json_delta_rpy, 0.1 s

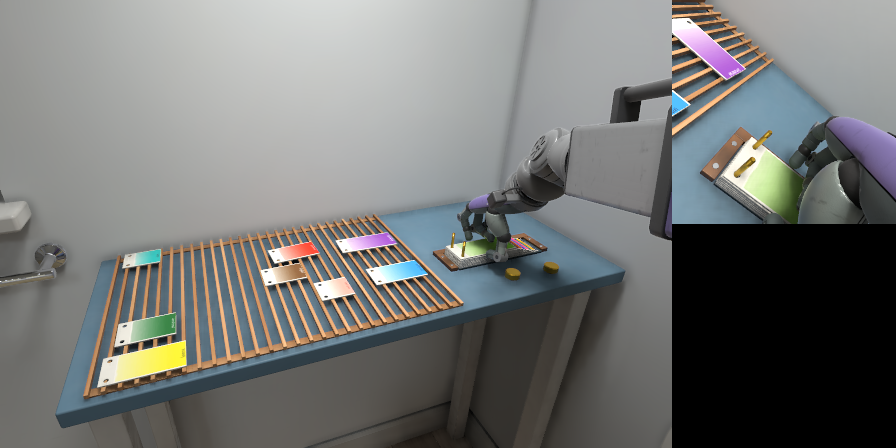R 711 -238 19, 0 1 -100, 100 1 0, 25, tips 17 17 107, 17 79 105, 6 36 86, -8 31 78, -18 33 69. Base. Camera 192 208 396, 84 -29 -45, -33 -94 -1

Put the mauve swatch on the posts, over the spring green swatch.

{"arm": {"position": {"x": 0.4, "y": 1.9, "z": 9.0}}}
